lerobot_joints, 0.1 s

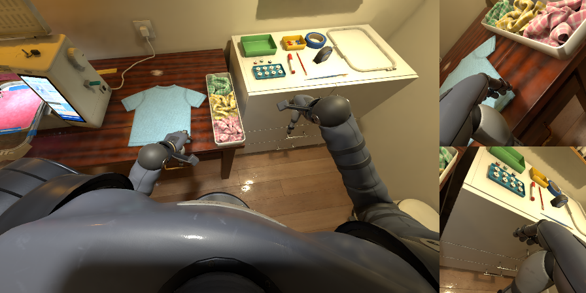R joints 23 34 -29 127 18 -93 41, 493 -187 330, 7 0 -100, 100 0 7, 96, tips 15 -12 123, 21 106 124, 4 106 125, -13 107 122, -28 104 102. L joints -27 14 -10 144 -3 -78 18, 324 196 234, 1 0 -100, -100 0 -1, 96, tips 15 12 123, 21 -106 124, 4 -106 125, -13 -107 122, -28 -104 102. Torso joints 658. Base. Camera 109 11 802, 41 8 -91, 19 -98 0
{"right_j1.pos": 22.6, "right_j2.pos": 33.7, "right_j3.pos": -28.7, "right_j4.pos": 127.2, "right_j5.pos": 18.0, "right_j6.pos": -93.0, "right_j7.pos": 40.9, "right_grip.pos": 100, "right_thumb_x.pos": 14.9, "right_thumb_y.pos": -12.0, "right_thumb_z.pos": 123.1, "right_index_x.pos": 21.1, "right_index_y.pos": 105.6, "right_index_z.pos": 124.2, "right_middle_x.pos": 3.9, "right_middle_y.pos": 106.3, "right_middle_z.pos": 125.3, "right_ring_x.pos": -12.5, "right_ring_y.pos": 106.7, "right_ring_z.pos": 121.6, "right_little_x.pos": -28.2, "right_little_y.pos": 104.4, "right_little_z.pos": 102.2, "left_j1.pos": -27.2, "left_j2.pos": 14.3, "left_j3.pos": -10.0, "left_j4.pos": 143.8, "left_j5.pos": -3.3, "left_j6.pos": -78.1, "left_j7.pos": 17.7, "left_grip.pos": 100, "left_thumb_x.pos": 15.0, "left_thumb_y.pos": 12.0, "left_thumb_z.pos": 123.1, "left_index_x.pos": 21.1, "left_index_y.pos": -105.7, "left_index_z.pos": 124.2, "left_middle_x.pos": 4.0, "left_middle_y.pos": -106.2, "left_middle_z.pos": 125.3, "left_ring_x.pos": -12.6, "left_ring_y.pos": -106.9, "left_ring_z.pos": 121.5, "left_little_x.pos": -28.2, "left_little_y.pos": -104.4, "left_little_z.pos": 102.2, "t1.pos": 658.5, "forward.pos": 0.0, "left.pos": 0.0, "turn_left.pos": 0.0}

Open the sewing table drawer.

{"right_j1.pos": 22.6, "right_j2.pos": 33.7, "right_j3.pos": -28.7, "right_j4.pos": 127.3, "right_j5.pos": 17.9, "right_j6.pos": -93.1, "right_j7.pos": 40.9, "right_grip.pos": 100, "right_thumb_x.pos": 14.9, "right_thumb_y.pos": -12.0, "right_thumb_z.pos": 123.1, "right_index_x.pos": 21.1, "right_index_y.pos": 105.6, "right_index_z.pos": 124.3, "right_middle_x.pos": 3.9, "right_middle_y.pos": 106.3, "right_middle_z.pos": 125.3, "right_ring_x.pos": -12.6, "right_ring_y.pos": 106.7, "right_ring_z.pos": 121.6, "right_little_x.pos": -28.2, "right_little_y.pos": 104.3, "right_little_z.pos": 102.2, "left_j1.pos": -27.2, "left_j2.pos": 14.3, "left_j3.pos": -10.0, "left_j4.pos": 143.8, "left_j5.pos": -3.3, "left_j6.pos": -78.1, "left_j7.pos": 17.7, "left_grip.pos": 100, "left_thumb_x.pos": 15.0, "left_thumb_y.pos": 12.0, "left_thumb_z.pos": 123.1, "left_index_x.pos": 21.1, "left_index_y.pos": -105.7, "left_index_z.pos": 124.2, "left_middle_x.pos": 4.0, "left_middle_y.pos": -106.2, "left_middle_z.pos": 125.3, "left_ring_x.pos": -12.6, "left_ring_y.pos": -106.9, "left_ring_z.pos": 121.5, "left_little_x.pos": -28.2, "left_little_y.pos": -104.4, "left_little_z.pos": 102.2, "t1.pos": 658.5, "forward.pos": -0.9, "left.pos": 0.0, "turn_left.pos": -1.5}
